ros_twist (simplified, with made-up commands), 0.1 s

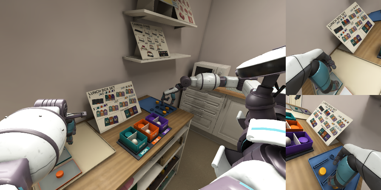R 683 -374 100, -2 5 -100, 89 47 1, 28, tips 22 25 154, 22 92 155, 9 54 93. L 754 409 155, 0 0 -100, -92 39 0, 43, tips 22 -26 153, 34 -90 155, 9 -90 154. Base. Camera 178 552 628, 60 -69 -41, -73 -68 7

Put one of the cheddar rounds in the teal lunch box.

right_twist: {linear: {x: 0.054, y: -0.134, z: -0.048}, angular: {x: -0.22, y: -0.03, z: -0.12}}
right_gripper: {position: 0.028}
right_thumb: {thumb_x: 0.000, thumb_y: 0.000, thumb_z: 0.000}
right_index: {index_x: 0.000, index_y: 0.000, index_z: 0.000}
right_middle: {middle_x: 0.000, middle_y: 0.000, middle_z: 0.000}
left_twist: {linear: {x: 0.000, y: 0.000, z: 0.000}, angular: {x: 0.00, y: 0.00, z: 0.00}}
left_gripper: {position: 0.044}
left_thumb: {thumb_x: 0.000, thumb_y: 0.000, thumb_z: 0.000}
left_index: {index_x: 0.000, index_y: 0.000, index_z: 0.000}
left_middle: {middle_x: 0.000, middle_y: 0.000, middle_z: 0.000}
cmd_vel: {linear: {x: 0.000, y: 0.000}, angular: {z: 0.00}}
